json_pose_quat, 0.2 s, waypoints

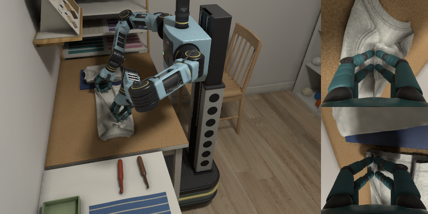R 468 -162 806, 52 0 -85, -85 0 -52, 1, tips 19 -11 130, 19 6 129, -19 8 129, -19 -9 129. L 387 127 813, 32 11 -94, 88 33 34, 1, tips 18 10 129, 19 -8 129, -19 -8 129, -19 9 129. Base. Camera 407 1158 1640, -17 -78 -60, -98 21 0
{"right": {"position": [0.468, -0.162, 0.806], "rotation": [0.192, -0.680, 0.681, -0.192], "gripper": 0.001, "thumb": [0.019, -0.011, 0.130], "index": [0.019, 0.006, 0.129], "middle": [-0.019, 0.008, 0.129], "ring": [-0.019, -0.009, 0.129]}, "left": {"position": [0.387, 0.127, 0.813], "rotation": [0.101, 0.564, 0.808, 0.141], "gripper": 0.001, "thumb": [0.018, 0.010, 0.129], "index": [0.019, -0.008, 0.129], "middle": [-0.019, -0.008, 0.129], "ring": [-0.019, 0.009, 0.129]}, "base": [0.000, 0.000, 0.000]}

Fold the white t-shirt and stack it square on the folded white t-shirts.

{"right": {"position": [0.467, -0.162, 0.809], "rotation": [0.177, -0.684, 0.685, -0.177], "gripper": 0.023, "thumb": [0.019, -0.020, 0.131], "index": [0.019, 0.021, 0.131], "middle": [-0.019, 0.021, 0.131], "ring": [-0.019, -0.020, 0.131]}, "left": {"position": [0.385, 0.126, 0.815], "rotation": [0.085, 0.566, 0.811, 0.121], "gripper": 0.024, "thumb": [0.018, 0.021, 0.131], "index": [0.019, -0.021, 0.131], "middle": [-0.019, -0.022, 0.131], "ring": [-0.019, 0.021, 0.131]}}
